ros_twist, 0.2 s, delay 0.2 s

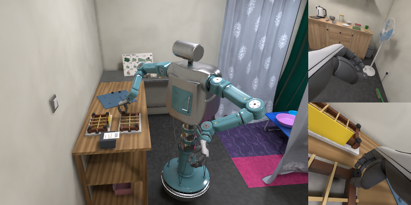R 337 -495 65, 0 0 -100, 51 -86 0, 29, tips 15 25 124, 25 70 126, 6 69 125. L 505 423 222, 78 -26 -57, -31 -95 0, 13, tips 15 -33 124, 21 -61 125, 4 -61 125. Base. Camera 1190 926 1020, -58 -67 -47, -75 66 -1

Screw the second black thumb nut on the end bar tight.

right_twist: {linear: {x: 0.003, y: 0.000, z: -0.001}, angular: {x: 0.00, y: -0.03, z: 1.98}}
right_gripper: {position: 0.030}
right_thumb: {thumb_x: 0.000, thumb_y: 0.000, thumb_z: 0.000}
right_index: {index_x: 0.000, index_y: 0.000, index_z: 0.000}
right_middle: {middle_x: 0.000, middle_y: 0.000, middle_z: 0.000}
left_twist: {linear: {x: 0.000, y: 0.000, z: 0.000}, angular: {x: 0.00, y: 0.00, z: 0.00}}
left_gripper: {position: 0.013}
left_thumb: {thumb_x: 0.000, thumb_y: 0.000, thumb_z: 0.000}
left_index: {index_x: 0.000, index_y: 0.000, index_z: 0.000}
left_middle: {middle_x: 0.000, middle_y: 0.000, middle_z: 0.000}
cmd_vel: {linear: {x: 0.000, y: 0.000}, angular: {z: 0.00}}
